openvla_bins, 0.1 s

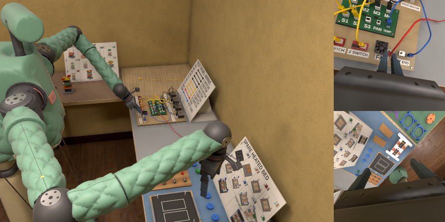R 152 246 1085, -2 83 56, -49 49 -72, 110. L -180 -2 2104, 56 63 55, 18 55 -81, 11. Base. Camera 1246, 2 -83 -56

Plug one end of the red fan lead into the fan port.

128 128 128 128 128 128 255 133 129 129 130 128 127 0 128 128 128
